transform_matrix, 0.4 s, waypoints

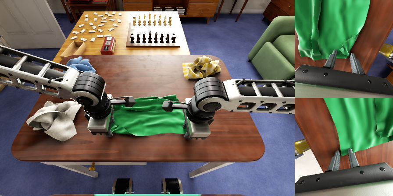R 292 -138 814, 0 0 -100, 100 1 0, 25. L 304 131 817, -1 0 -100, -100 0 1, 40. Base. Head 0 54. Camera 113 0 1260, 58 0 -81, 0 -100 0
right matrix: -0.005 1.000 0.000 0.292 1.000 0.005 -0.002 -0.138 -0.002 0.000 -1.000 0.814; gripper: 0.025
left matrix: 0.001 -1.000 -0.007 0.304 -1.000 -0.001 -0.001 0.131 0.001 0.007 -1.000 0.817; gripper: 0.040
base: 0.000 0.000 0.000
head: 0.000 0.948

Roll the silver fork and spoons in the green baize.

right matrix: -0.004 1.000 0.000 0.293 1.000 0.004 -0.002 -0.138 -0.002 0.000 -1.000 0.812
left matrix: 0.001 -1.000 -0.006 0.304 -1.000 -0.001 -0.003 0.131 0.003 0.006 -1.000 0.815
